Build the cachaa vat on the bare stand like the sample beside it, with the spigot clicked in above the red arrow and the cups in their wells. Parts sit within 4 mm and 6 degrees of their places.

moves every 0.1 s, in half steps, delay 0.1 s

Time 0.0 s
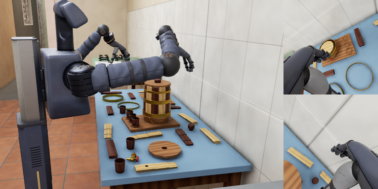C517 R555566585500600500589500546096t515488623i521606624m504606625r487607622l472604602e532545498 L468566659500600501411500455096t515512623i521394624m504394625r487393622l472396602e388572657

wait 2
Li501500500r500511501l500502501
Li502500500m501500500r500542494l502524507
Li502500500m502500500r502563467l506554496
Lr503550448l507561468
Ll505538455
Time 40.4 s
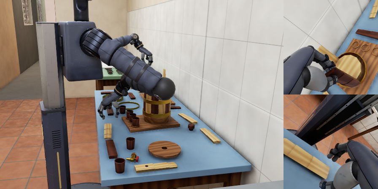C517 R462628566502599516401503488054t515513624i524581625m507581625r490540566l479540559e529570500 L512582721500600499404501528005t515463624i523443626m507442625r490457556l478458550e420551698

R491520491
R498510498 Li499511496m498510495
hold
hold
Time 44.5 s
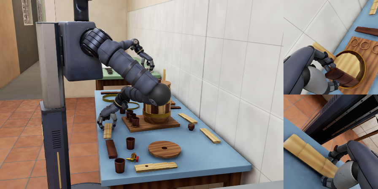C517 R460642564497599515401500486033t516522624i524570625m506570625r490540560l479540554e524576498 L513591721502600499404502529027t515474625i524432626m506432625r490460565l478460558e420554697

L500486500l501500501
R500498500 L500480500
R500496500r499501499l500501499 L500470498
R500490500 L498462494
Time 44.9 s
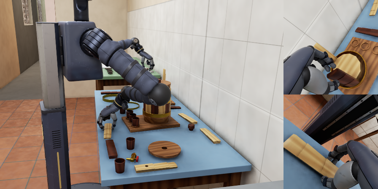C517 R460641564497599515401500486033t516522624i524570625m506570625r490541557l479540552e524576498 L513589721502600499404502529027t515474625i524432626m506432625r490459566l479460559e421553697

R500480498 L495454486500498498500
R498468500r500501499l500501499 L495448478502496496500
R501452510496504502500 L492442466502494496500
R505438522490510507500e521478521 L489440457502494496500
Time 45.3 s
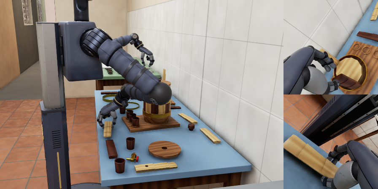C517 R460637564497599515401500486033t516522624i524570625m506570625r490542556l478542551e525575498 L513579718503600500404503528027t515474625i524432626m506432625r490459566l479460559e418551698

R512430539485520513500e524476533 L487440453502494496500
R519426555481526517500 L487440451502494494500
R526424571475534522500 L487440449502492494500
R531424582470538526500 L487440447502492494500
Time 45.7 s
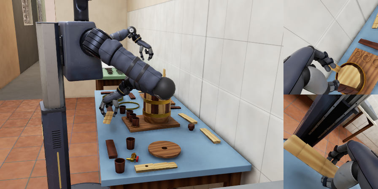C517 R463623571491599506400491499033t516522624i524570625m506570625r490542556l478542551e530570504 L510566708507600502403507523027t515474625i524432626m506432625r490460566l479460559e412547699

R537428588468540526500 L485442445502492494500
R542432590470542526500 L484444443502494494500
R546434589470542526500 L484446441502494494500
R548438589470542526500 L484450439502494494500
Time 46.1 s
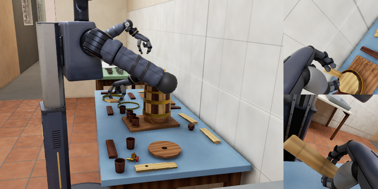C517 R469607589471595489408476532033t516522624i524570625m506570625r490542556l478542551e533567516 L507554697512599504402511518027t515474625i524432626m506432625r490460566l479460559e408543700

R552442589470540526500e507482550 L484450437502492494500
R554448589470540526500e505482550 L486452437502492494500
R556450589470542526500e503482548 L486456435502494494500
R558452589470542526500e501482548 L486458433502494494500
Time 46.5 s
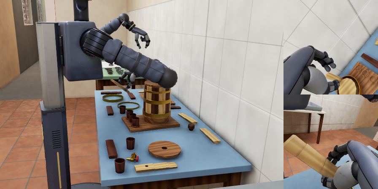C517 R481593611446581479432471567033t516522624i524570625m506570625r490542556l478542551e534563530 L504542682517598507402516512027t515474625i524432626m506432625r490460566l479460559e408540701

R562454588472540526500e499480550 L486460431502492496500
R562458588472540526500e497480550 L488466431502492496500
R561460586470542526500e497478550 L490474434502494496500
R563460586468542526500e495474550 L492484442502496496500e530488500
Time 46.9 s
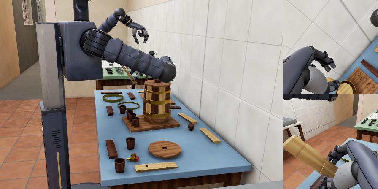C517 R491583628428566482457477587033t516522624i524570625m506570625r490542556l478542551e533560538 L502535669520598510402519507027t515474625i524432626m506432625r490460566l479460559e413538701

R563460584470542526500t500521495r500501500e493472553 L497494458500496496500
R561460582471540524500 L498502472
R553464575473536522500 L499508486500500498500
R544468563477532517500 L502508496
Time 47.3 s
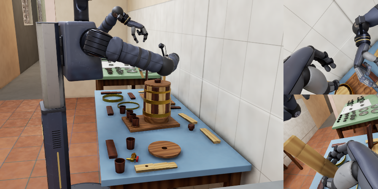C517 R504574646412547493488494599033t515522624i524569625m506570625r490543556l478542551e532554549 L501533659522597511403522504027t515474625i524432626m506432625r490460566l479460559e418537701

R531476544483522513500 L502506500500500500500
R520486527489514509500
R511494513 L500500498
R504498504500504500500
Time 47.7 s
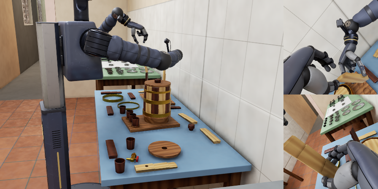C517 R511568657407537502505507600033t514522624i524569625m506570625r490543556l478542551e529549557 L501534659523597511403522504027t515474625i524432626m506432625r490460566l479460559e418537701

hold
hold
hold
hold
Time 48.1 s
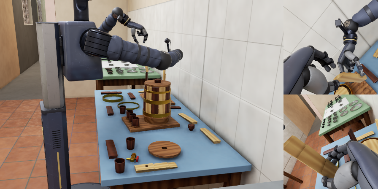C517 R512568658407537504507507599033t514522624i524569625m506570625r490543556l478542551e530549557 L501534659523597511403522505027t515474625i524432626m506432625r490460566l479460559e418537701

L500506500t500494500i500507500m500505500
Rt502521495 L502512500
L502522500502498498500i500507500m500505500
L504532500t500495500i500507499m500505500
L506536502t500495500i500507499m500505500
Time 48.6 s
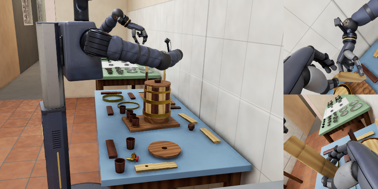C517 R512568658407537504507507599033t514522624i524569625m506570625r490543556l478542551e530549557 L502537659523597511403523504016t515469625i524439626m506437625r490460566l479460559e417538701

L506534504t500495500i500506500m500505500
L506526502t500499500i499500500m500505500
L504516502t500500499i499500499m500505500
L502508500t500496499i499503499m500500499
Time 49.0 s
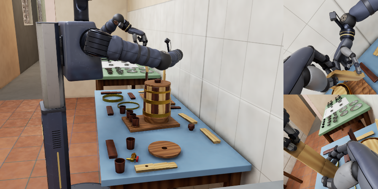C517 R512568658407537504507507599033t515522624i524569625m506570625r490543556l478542551e530549557 L503543660524596512403523504008t515466625i524443626m506443625r490460566l479460559e414541701

Lt501488496i499507498m500502498r500500499l500500499
Lt502480493i499510497m500506496r500500497l500500497
Lt503476491i498513495m499510495
Lr500500497l501500497
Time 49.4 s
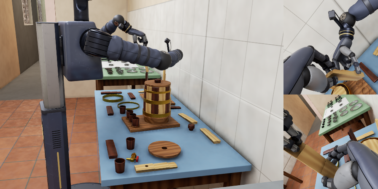C517 R512568658407537504507507599033t515522624i524569625m506570625r490543556l478542551e530549557 L503544660524596512403523504006t515465624i524444626m506443625r490460565l479460558e413541701

Rt503521495m500489497 Lt502478492m499509496r500500497l501499498
Rt502516496i499493498m500492497 Lr500500497l501499498
Rt501506499i500497499m500497499 Lr500500497l500500498
Rt500499500i500501500m500501500
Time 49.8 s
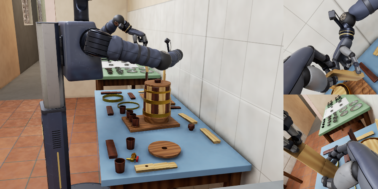C517 R512568658407537504507507599033t515522624i523569625m506570625r490543556l478542551e530549557 L503544660524596512403523504005t515464624i525445626m506444625r490460561l479459555e413541701

Rt500498500i500502500m500502500 Lr500499497l500500498
Rt500497500i500503500m500503500
Rt500496500i500504500m500504500
Rt500492500i500509500m500509500r500498503l500498503 Lr499499498l500499499
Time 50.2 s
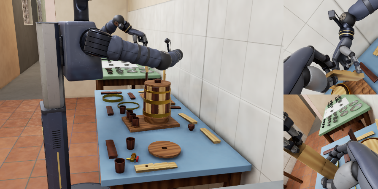C517 R512568658407537504507507599039t514518624i524572625m506573625r490543556l478542551e530549557 L503545660523596512403523504005t515464624i525445626m506444625r490459558l479460552e413541701

Rt500494500r500498506l501497505
Rr500499504l500499503
Rr500500502l501499505
Rt501500500r500500502
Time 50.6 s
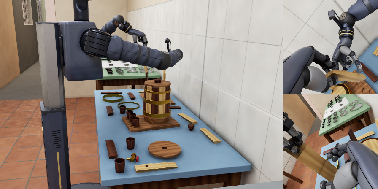C517 R512568658407537504507507599054t514512624i524580625m506581625r490541561l478540555e530549557 L503545660523596512403523504005t514464624i525445625m506443625r490458556l478459552e413541701

Rl501499504
R504498500r500500502l500500502
R514494497r500500502
R524490495r500500502
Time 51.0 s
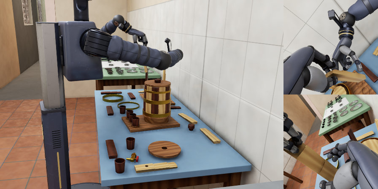C517 R512567658407537504507507599054t515512624i524581625m506581625r490541563l479539559e529549557 L503545660523596512403523504005t514464624i525445625m506443625r490458556l478459552e413541701

R541494485496504496500r500500502 L500500500
R554498473493510490500e522478471 L502500504500498500500
R569506454489518483500r500499501e536474440 L509506517500490502500
R574516437487522479500e539478417 L516514533498482504500
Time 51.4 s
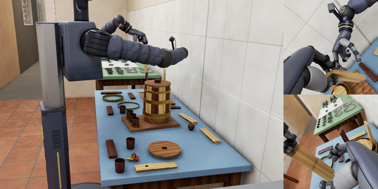C517 R522567654409542507512510599054t515512624i524581625m506581625r490541565l478539559e532546555 L503545661523597512403523503005t514464624i525445625m506443625r490458556l478459552e413542701

R577526423484526475500e538478401 L528522558498470506500
R573536417482530473500e534476394 L537530580498458508500
R569542416482530471500e526472394 L546534597497450510500t504478491m500510495r500499499l500500499
R567548416482530471500e518468405 L549536607497446510500
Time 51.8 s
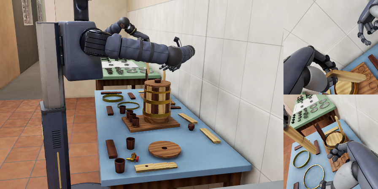C517 R538574638422559519535517592054t515512624i524581625m506581625r490540566l478539559e540541535 L510550675515598515404518478005t514464624i525445625m506443625r490458556l478459552e416543700

R563552416480530471500 L551536611497446510500
R557558418480530471500 L551536613497444512500
R553564423482530471500 L549540611499444512500
R554570427482530471500 L549544609499444512500
